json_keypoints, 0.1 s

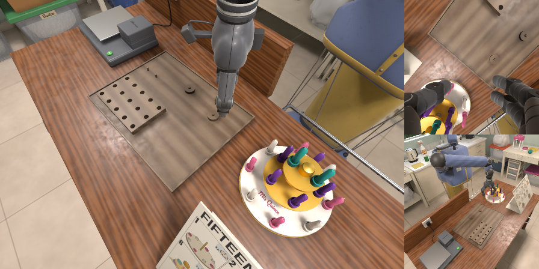R 692 -62 245, -1 0 -100, -64 -77 0, 70, tips 0 -47 176, 15 45 178, -15 45 178. Camera 898 179 594, -26 -43 -86, -85 52 0
{"arm": {"points": [692.4, -61.7, 364.8, 720.1, -27.1, 244.6, 663.0, -96.2, 245.0], "thumb": [0.0, -46.8, 176.5], "index": [15.2, 45.3, 178.0], "middle": [-15.2, 45.4, 178.0]}}

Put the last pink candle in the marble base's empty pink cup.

{"done": true}
